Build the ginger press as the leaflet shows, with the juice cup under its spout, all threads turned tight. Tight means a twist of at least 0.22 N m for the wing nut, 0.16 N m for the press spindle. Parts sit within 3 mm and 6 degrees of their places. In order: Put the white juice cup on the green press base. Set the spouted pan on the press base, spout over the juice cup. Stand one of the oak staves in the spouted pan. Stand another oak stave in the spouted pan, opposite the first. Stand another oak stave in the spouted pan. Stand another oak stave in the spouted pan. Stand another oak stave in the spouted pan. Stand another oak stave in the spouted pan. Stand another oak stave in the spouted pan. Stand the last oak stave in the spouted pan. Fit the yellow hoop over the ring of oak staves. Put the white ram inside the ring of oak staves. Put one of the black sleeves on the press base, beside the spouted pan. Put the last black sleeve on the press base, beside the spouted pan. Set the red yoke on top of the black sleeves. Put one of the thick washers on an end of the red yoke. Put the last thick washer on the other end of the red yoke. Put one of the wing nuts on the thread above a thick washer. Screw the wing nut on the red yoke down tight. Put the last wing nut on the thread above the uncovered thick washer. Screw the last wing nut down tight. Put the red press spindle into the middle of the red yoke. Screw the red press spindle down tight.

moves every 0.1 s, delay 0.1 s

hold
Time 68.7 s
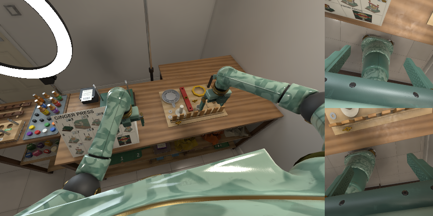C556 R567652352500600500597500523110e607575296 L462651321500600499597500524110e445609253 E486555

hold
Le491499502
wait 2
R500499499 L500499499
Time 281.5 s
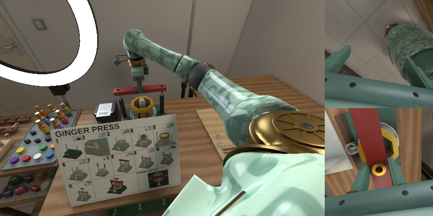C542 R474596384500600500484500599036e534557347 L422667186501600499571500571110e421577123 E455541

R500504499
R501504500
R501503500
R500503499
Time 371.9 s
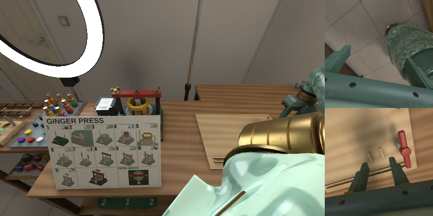C542 R644616351499600500599501490042e612576288 L422667186501600499571500571110e420576123 E455541

R525506497500493498500
R513505499501496498500
R505505501
R502504501
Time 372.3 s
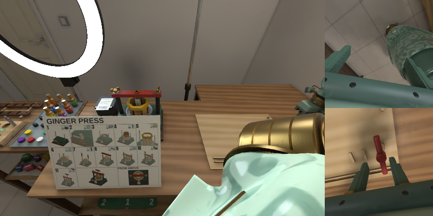C542 R656620348499600500600501500042e612574292 L422667186501600499571500571110e420576123 E455541

R501502501500500500500
hold
R499499501
hold
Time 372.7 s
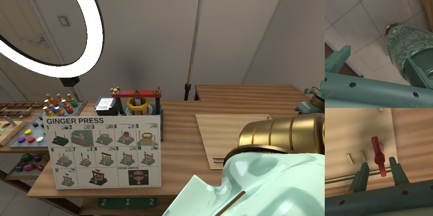C542 R657621349500600500600500500042e612574293 L422667186501600499571500571110e420576123 E455541

hold
hold
R501505500
R502512500501500499500
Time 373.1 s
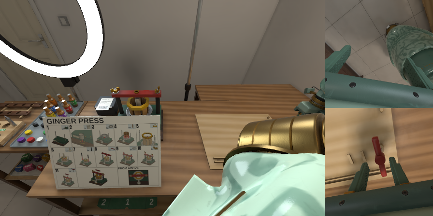C542 R657621349500600500600500500042e612574293 L422667186501600499571500571110e420576123 E455541

R502516500
R501517500
R501514499
R500509499
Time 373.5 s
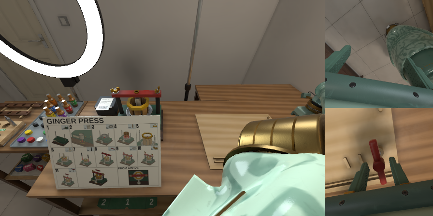C542 R658628349501600501600499500042e611576293 L422667186501600499571500571110e420576123 E455541

R500504500
hold
hold
R500499500500500500460
R500499500500500500460
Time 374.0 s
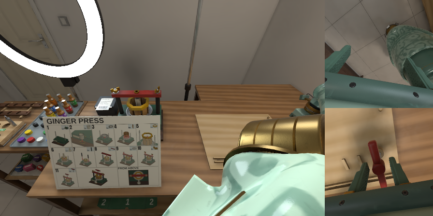C542 R658630349501600501600499500042e610577293 L422667186501600499571500571110e420576123 E455541

R500500500500500500470
hold
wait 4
R500490500
R500480500500499500500
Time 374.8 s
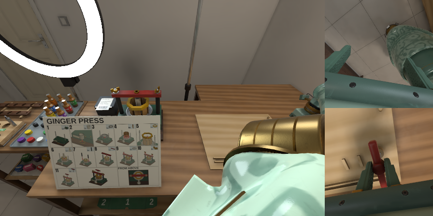C542 R658630349501600501600499500022e610577293 L422667186501600499571500571110e421576123 E455541

R498475500500498500500e502496499
R493476500500496500500
R479479502500491500500
R466481504500487500500
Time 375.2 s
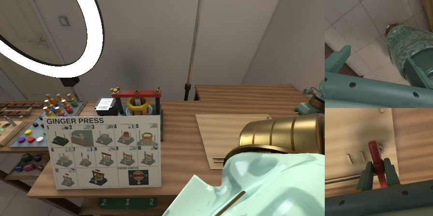C542 R656621349501600501600499503022e611575292 L422667186500600499571500571110e420576123 E455541

R456481506500485501500
R452479506499484501500
R451478506499483501500e510483488
R450479506499483501500
